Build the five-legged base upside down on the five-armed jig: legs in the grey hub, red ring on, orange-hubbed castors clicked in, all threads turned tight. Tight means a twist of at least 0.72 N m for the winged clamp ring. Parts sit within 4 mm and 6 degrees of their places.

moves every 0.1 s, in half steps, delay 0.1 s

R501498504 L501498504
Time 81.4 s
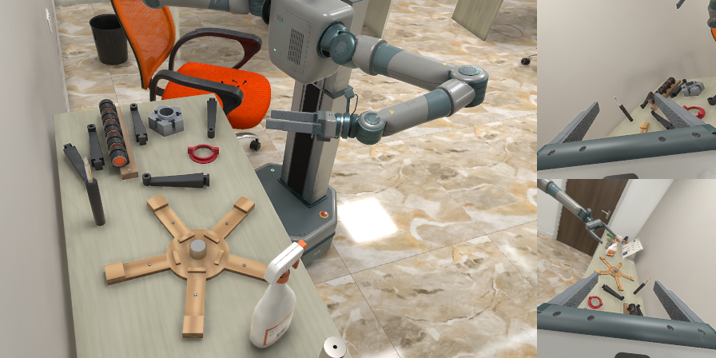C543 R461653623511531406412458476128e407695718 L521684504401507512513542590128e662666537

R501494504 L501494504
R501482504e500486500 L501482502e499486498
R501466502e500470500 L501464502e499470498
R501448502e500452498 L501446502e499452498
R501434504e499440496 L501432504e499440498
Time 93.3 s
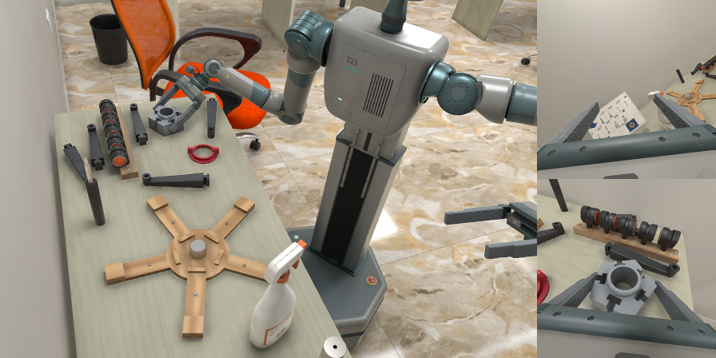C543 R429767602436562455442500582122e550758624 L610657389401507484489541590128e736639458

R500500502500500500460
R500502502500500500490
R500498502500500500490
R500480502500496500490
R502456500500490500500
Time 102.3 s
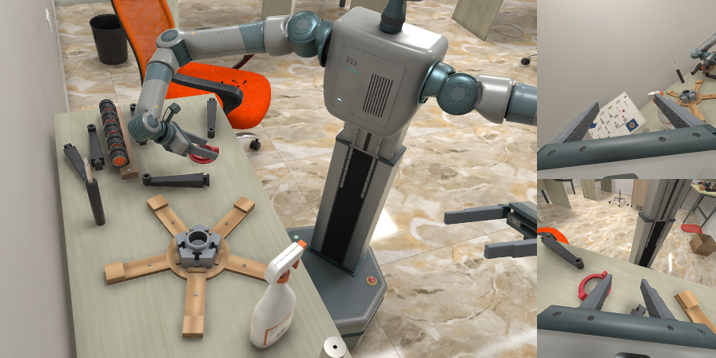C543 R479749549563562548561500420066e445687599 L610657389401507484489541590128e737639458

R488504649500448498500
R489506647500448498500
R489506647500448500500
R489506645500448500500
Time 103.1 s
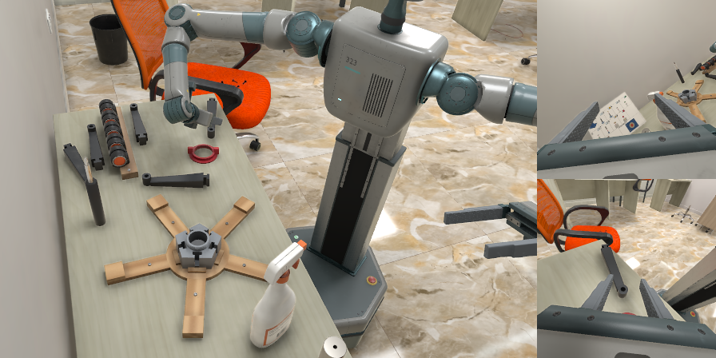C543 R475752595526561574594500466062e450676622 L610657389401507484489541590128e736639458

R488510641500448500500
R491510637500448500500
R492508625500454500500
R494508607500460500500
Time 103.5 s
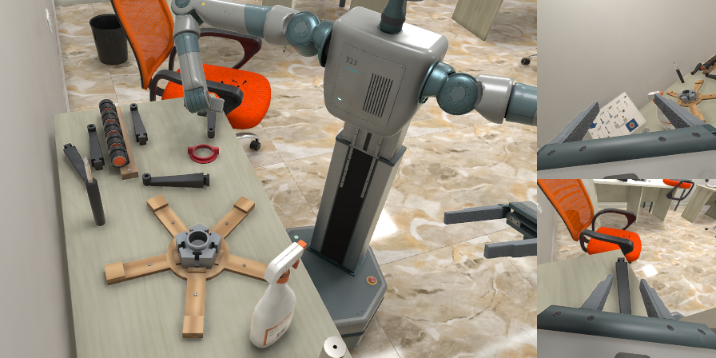C543 R474754614507561579600500491062e453670631 L610657389401507484489541590128e736639458

R495514577500472500500
R497520547500482500500
R499518522
R500512508
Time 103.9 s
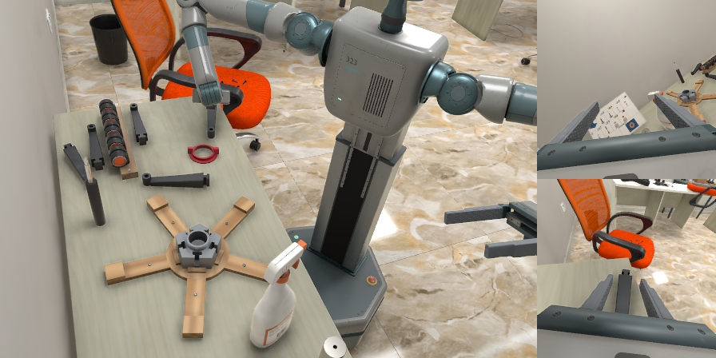C543 R473756626495561579600500506062e457663638 L610657389401507484489541590128e736639458

hold
hold
hold
hold
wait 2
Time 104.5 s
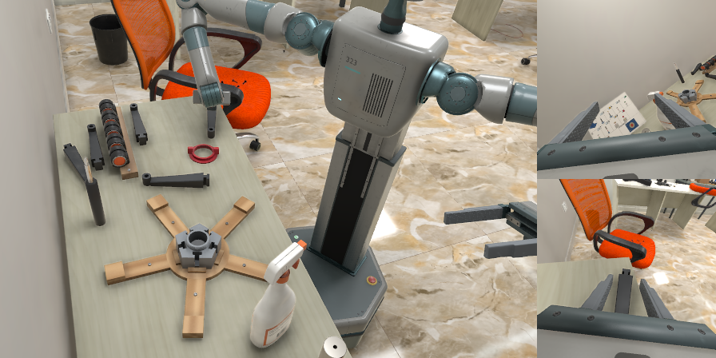C543 R473757627494561579600500507062e457664637 L610657389401507484489541590128e736639458

R502500500
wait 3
R500510498
R499522496498498500500
R499538494
R499548496
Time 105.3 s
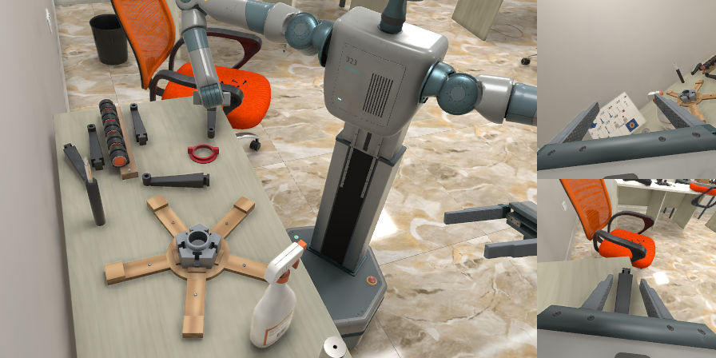C543 R473759626494561579600500507062e456665637 L610657389401507484489541590128e736639458

R500552498
R500548500
R501540502
R500528502
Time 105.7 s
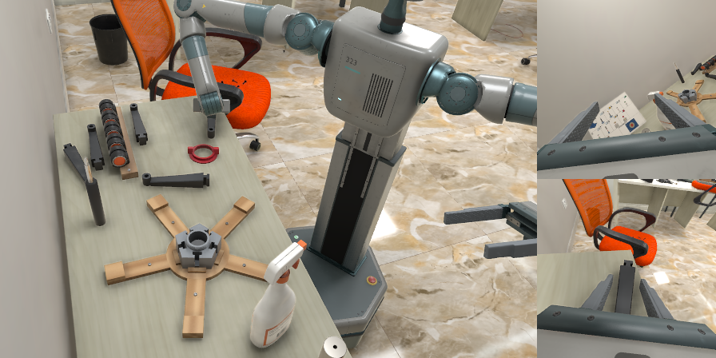C543 R473767625494562579600500508062e455671633 L610657389401507484489541590128e736639458

R500518502
R502508500
hold
R501500502500500500460
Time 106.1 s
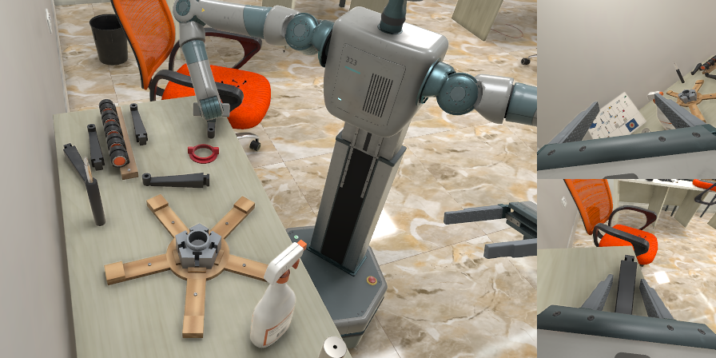C543 R473770625494562578600500508062e455673633 L610657389401507484489541590128e736639458

R501498502500500500460
R500498502500500500460
R500498502500500500464
R500496500500502500500
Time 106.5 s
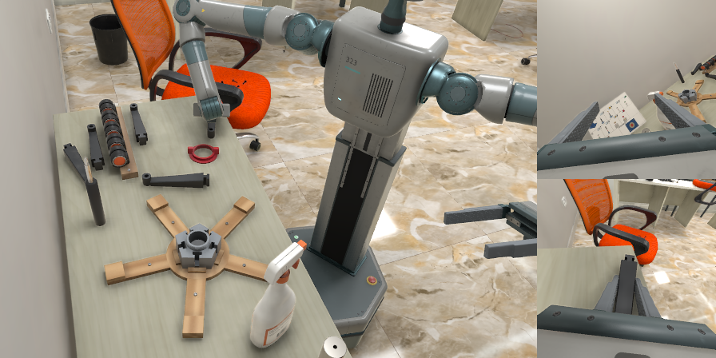C543 R473770625494562578600500508035e455673633 L610657389401507484489541590128e736639458

R502482500500506500500
R503466497500510500500
R504444482500522500500
R506432464500534500500
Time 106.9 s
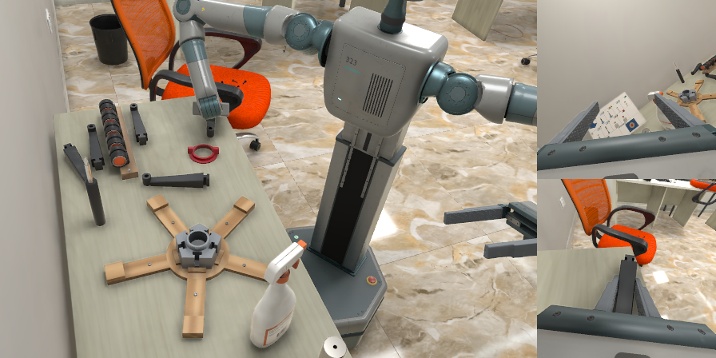C543 R473767625497562579600500505035e455670634 L610657389401507484489541590128e736639458

R505434442500544500500
R505446423500550500500
R505462409500552500500
R503474400500552500500
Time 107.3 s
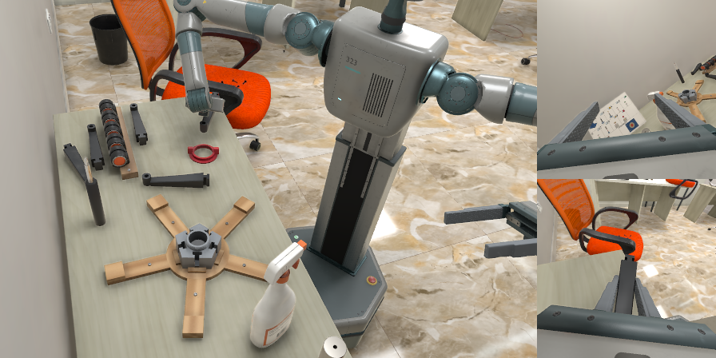C543 R474757616515562577598500481035e454668633 L610657389401507484489541590128e736639458

R503482396500550500500
R502486394500550500500e479528450
R502490392500550500500
R500490391500552500500
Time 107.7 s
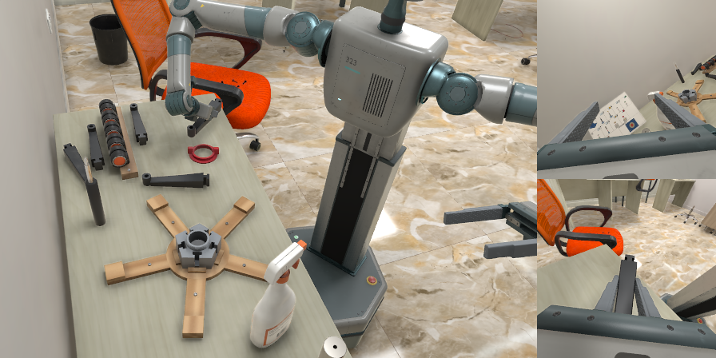C543 R474755599535562570589500455035e451673626 L610657389401507484489541590128e736639458

R500490391500552500500
R500490391500552500500
R501490389500550500500
R501490389500550500500
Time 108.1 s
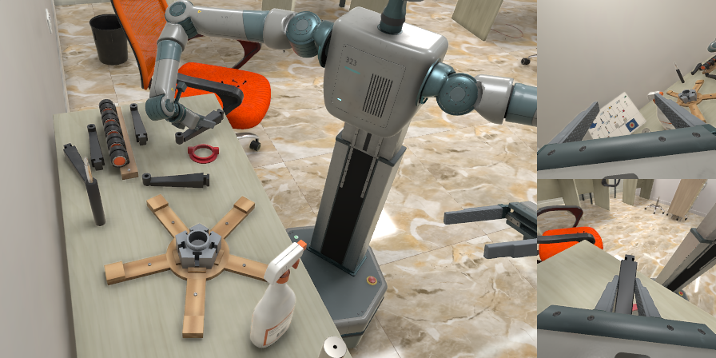C543 R474753582554561558573500432035e449677619 L610657389401507484489541590128e736639458

R499490389500550500500
R499490389500552502500
R497490387498552501500
R497490388498552500500
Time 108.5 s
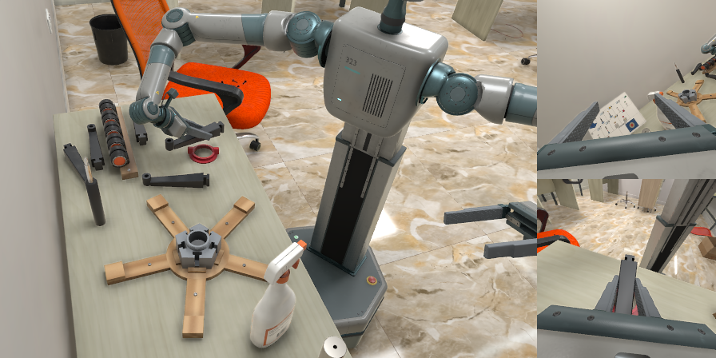C543 R473752564567561541552501414035e447680613 L610657389401507484489541590128e736639458

R495490386498552500500
R495490388500552500500
R495490386500552500500
R493490388500552500500
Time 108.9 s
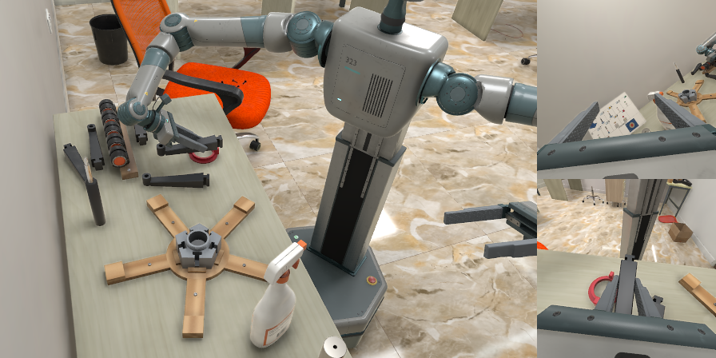C543 R473751546576562521526500403035e446682608 L610657389401507484489541590128e737639458

R494490386500552500500
R491490387500552500500e497506479
R492488385500552502500e496502481
R489490387498552501500e497502485
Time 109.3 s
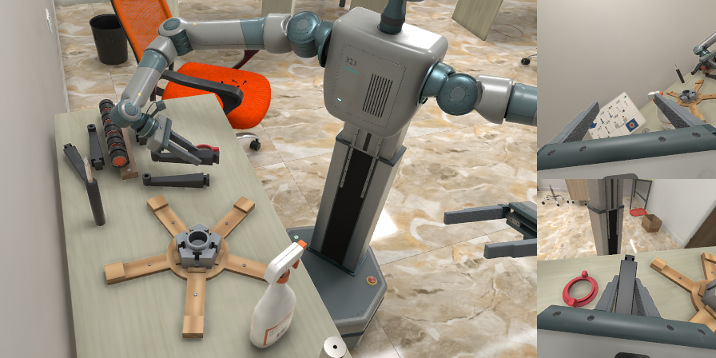C543 R471749528579561499498501400035e446683605 L610657389401507484489541590128e737639458

R489490387498552501500e497504485
R487490386498552500500
R487488386500552500500
R487488388500552500500
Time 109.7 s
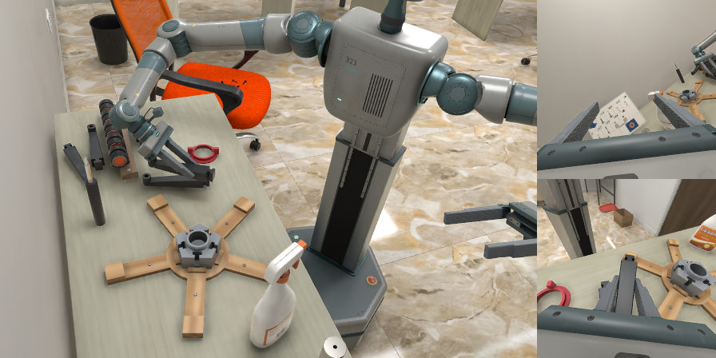C543 R469748509575562477470500404035e445684603 L610657389401507484489541590128e737639458

R487488388500552500500
R487490388498552501500
R485492388498552501500
R484492392498550501500
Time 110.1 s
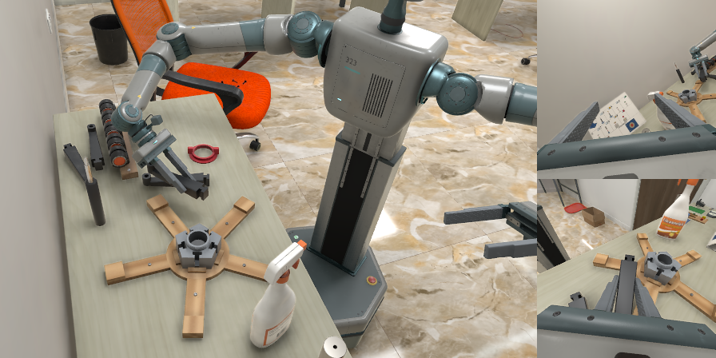C543 R467747491566562457445501416035e445685600 L610657389401507484489541590128e737639458

R486496402498546500500
R488504417498540500500
R490514444500528500500
R495520468500518502500e500506484
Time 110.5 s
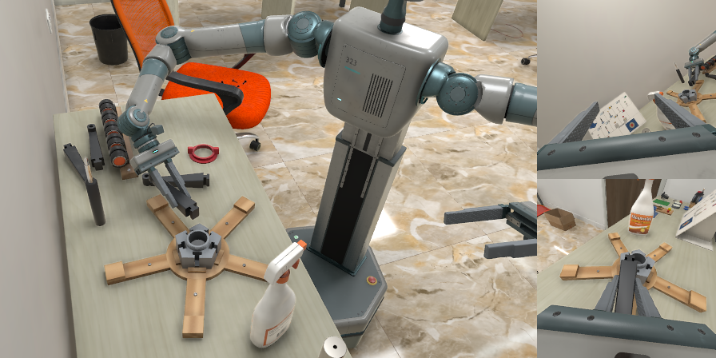C543 R465747476554562442427501432035e445687596 L610657389401507484489541590128e737639458

R497518487e500504490
Re499500494
hold
hold
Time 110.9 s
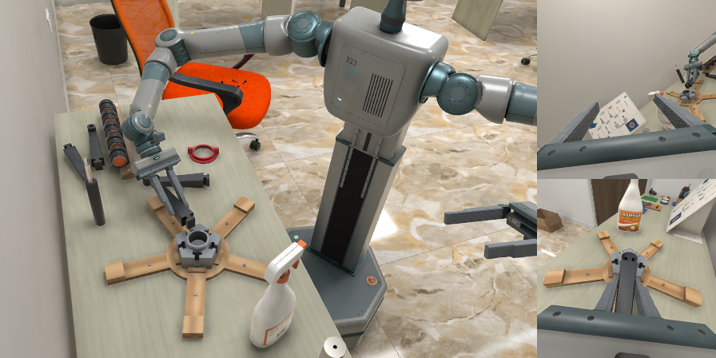C543 R464749473550562439423500436035e445687596 L610657389401507484489541590128e737638458

hold
R500504502500498500500
R498508501
R498514501
R498518501
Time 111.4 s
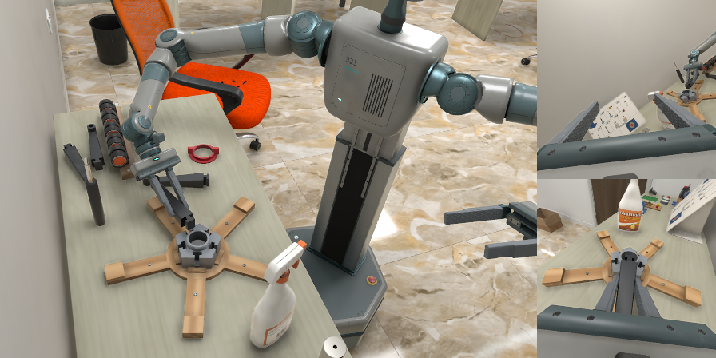C543 R464750473550562440423500436035e445688595 L610657389401507484489541590128e737638458

R500526502500500502500
R500530502
R501534504
R501536504
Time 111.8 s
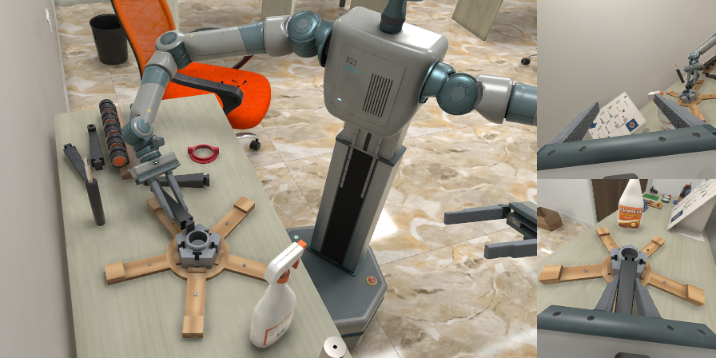C543 R464755473550562440423500436035e446690594 L610657389401507484489541590128e737638458

R501536502
R501536502
R500534502
R500530502
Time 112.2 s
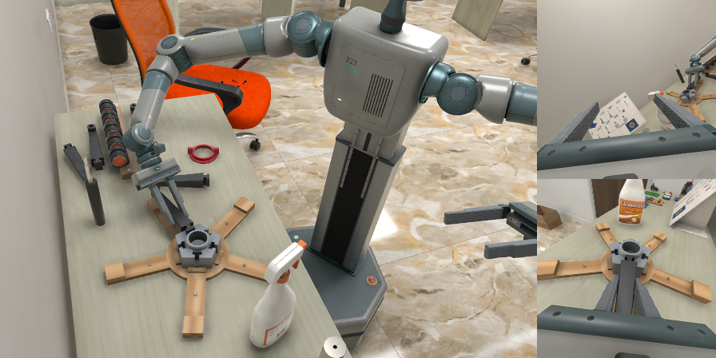C543 R464761473550562440423499436035e447693593 L610657389401507484489541590128e737638458

R500522502
R501516502
hold
hold
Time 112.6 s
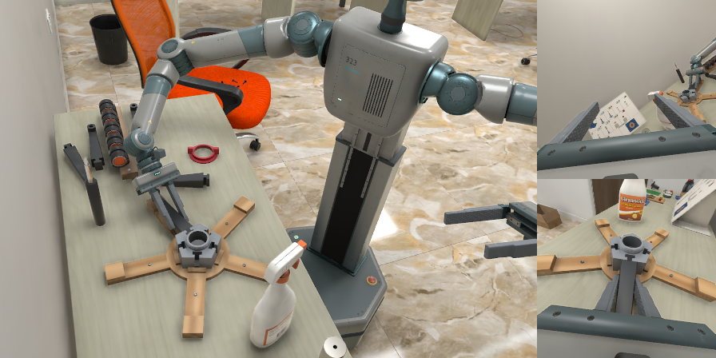C543 R464764473550562440423499436035e447695593 L610657389401507484489541590128e737638458

hold
hold
R501506502502500500522
hold
R501502502
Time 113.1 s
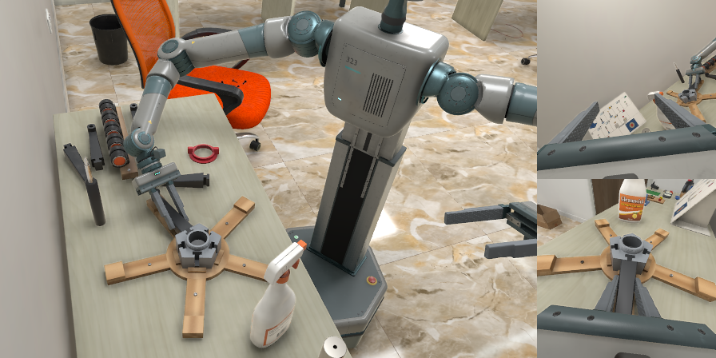C543 R464764473550562440423499436041e447695593 L610657389401507484489541590128e737639458

R500490502
R501472502
R497450505
R480426516
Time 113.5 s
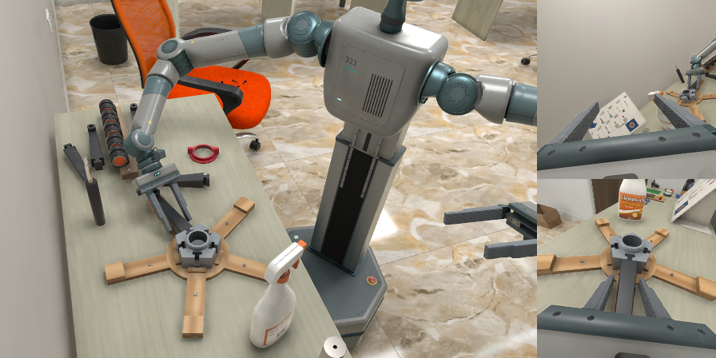C543 R464763473550562440423500436057e447693593 L610657389401507484489541590128e737638458

R457412533
R425426557507502504500
R400454578517504508500
R381480590526508512500e492450527
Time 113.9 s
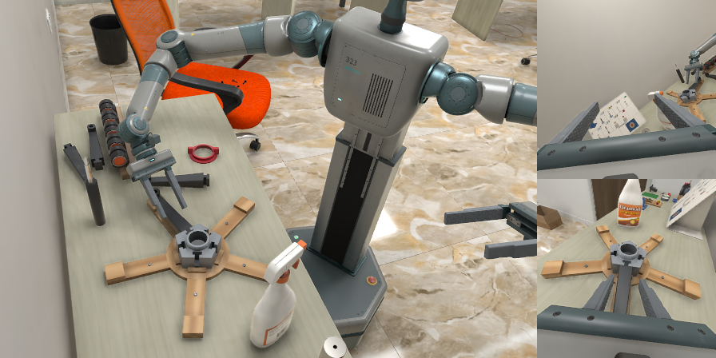C543 R459752477550563440423500436057e446688597 L610657388401507484489541590128e737638458

R372496594531508515496e492454517
R369500595533510516500e492458508
R367500595535510516497
R367500595537510517500
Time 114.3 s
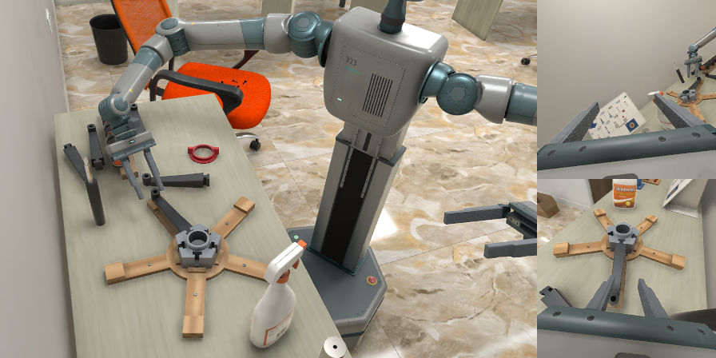C543 R437750492541576450420504440050e444679602 L610657389401507484489541590128e737639458

R367498597537510517500
R369498597538510515500
R370496601538512515497
R375496605538512515500
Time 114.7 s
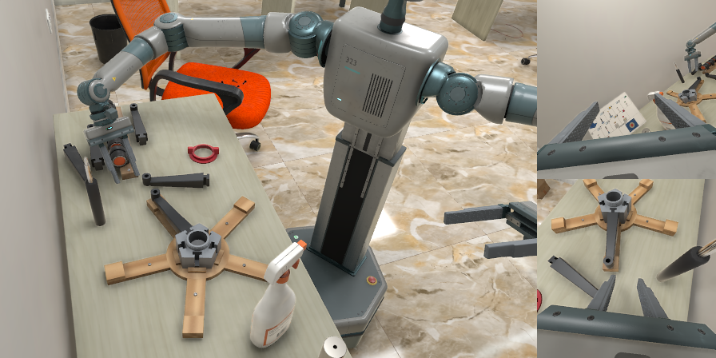C543 R416750507532588464416509446047e443676599 L610657389401507484489541590128e737639458

R380494610538512515500
R389496618540510513500
R397496626540510513500
R411500637540510513500
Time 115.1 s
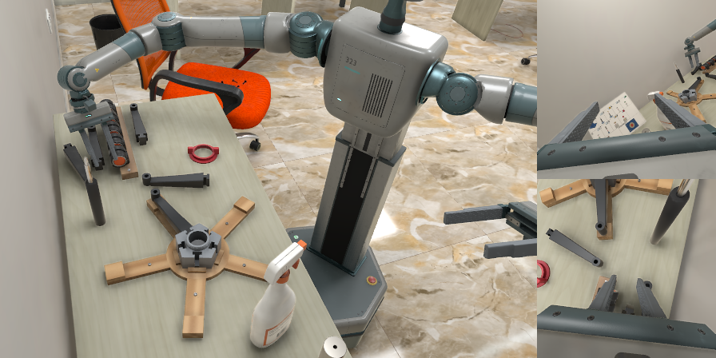C543 R399749522525594478413512453047e442674596 L610657389401507484489541590128e737639458

R426506641538510513500
R444522629535508510500
R457540605531508509500
R474548568
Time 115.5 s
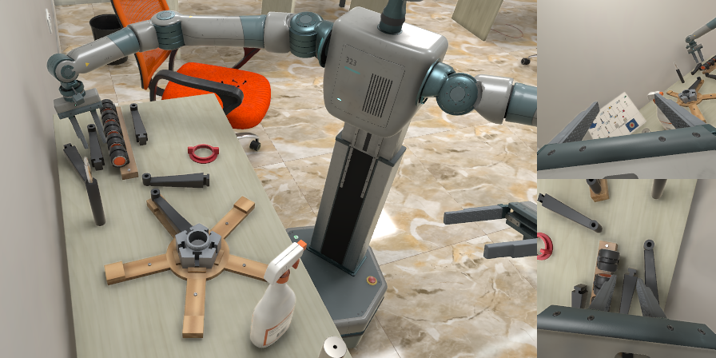C543 R385751546518598499409516461047e442673594 L610657389401507484489541590128e737639458

R487548538513502505500
R496534516
hold
R501504502502500500500
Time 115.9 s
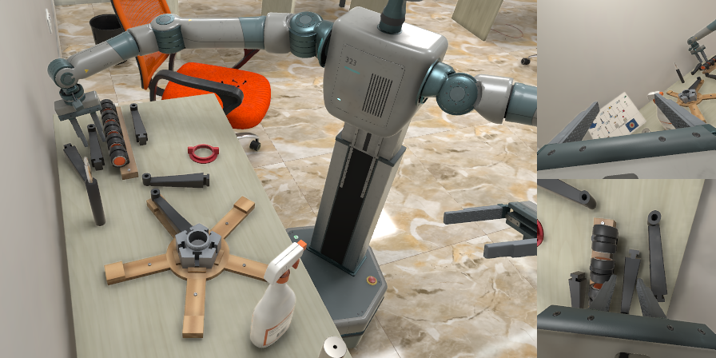C543 R382758552516598506408517464047e442675593 L610657389401507484489541590128e737639458

hold
R501498502
hold
hold
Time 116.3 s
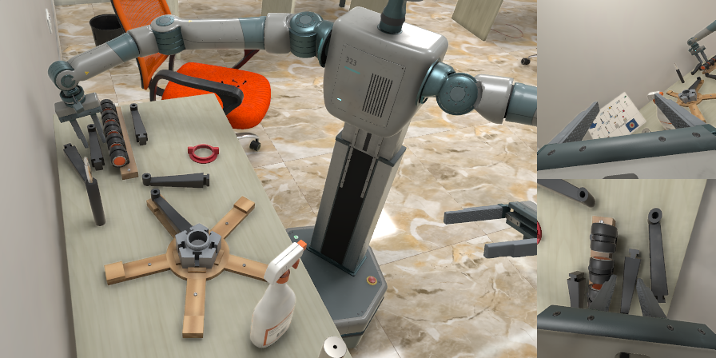C543 R382759552516598507408518464047e442675592 L610657389401507484489541590128e737639458

R500508500
R500520498e498504481
R500536498
R502546499
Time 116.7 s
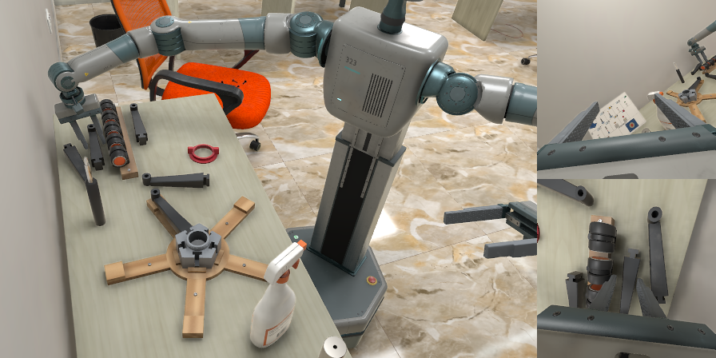C543 R382761552516598507408518464047e442676591 L610657389401507484489541590128e737639458

R502548500
R501544502
R501536502
R502524500
